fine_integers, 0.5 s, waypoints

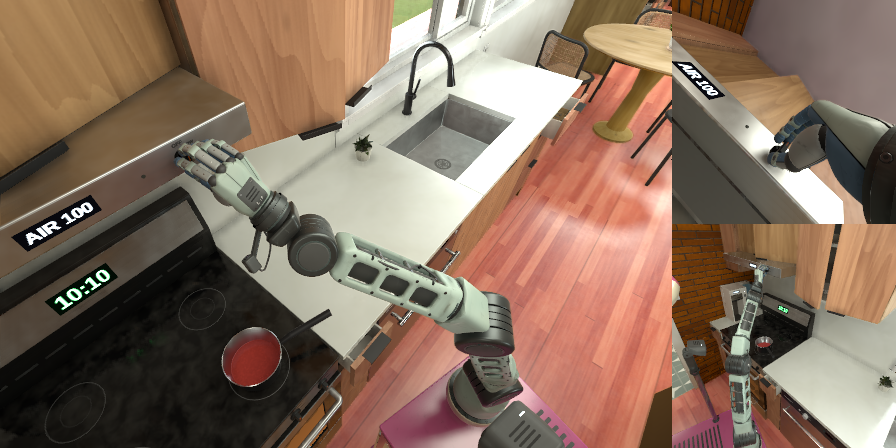R 661 468 1626, 88 45 16, -26 19 95, 17, tips 13 23 105, 17 49 106, 3 57 105, -11 47 103, -23 49 92. Camera 215 501 1946, 56 -35 -76, -55 -84 -2
66132,46827,162644,6193,14560,14250,1737,1290,2317,10500,1742,4928,10555,349,5699,10501,-1055,4749,10268,-2338,4929,9191

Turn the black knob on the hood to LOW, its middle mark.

66137,46816,162663,6194,14554,14251,0,1390,3957,9990,1744,3872,10193,347,5328,10382,-1057,4598,10250,-2344,4812,9202
